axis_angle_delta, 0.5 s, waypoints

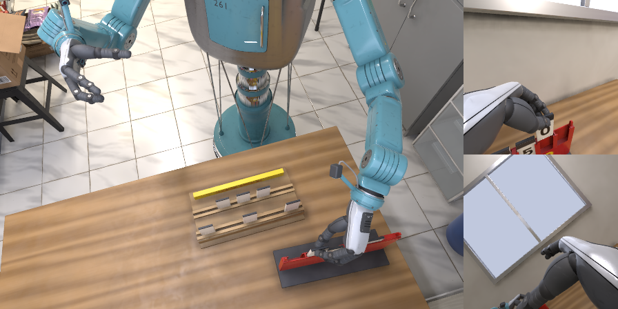R 552 -85 485, -8 100 -6, 99 9 13, 96, tips 15 -12 123, 21 106 124, 4 106 125. L 668 407 217, 36 -52 -78, -85 -52 -5, 1, tips 15 -40 125, 24 -56 125, 6 -55 126. Base. Camera 849 326 940, -41 -23 -88, -37 93 -8

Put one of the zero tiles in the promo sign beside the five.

right position: 0.0 0.0 0.0
left position: 0.0 0.0 -1.7; rotation: 0.57 -0.81 -0.15 0.1; gripper: 0.0; thumb: 0.1 -1.4 -0.5; index: -0.1 0.6 -0.2; middle: 0.0 0.7 -0.3
base: 0.0 0.0 0.0
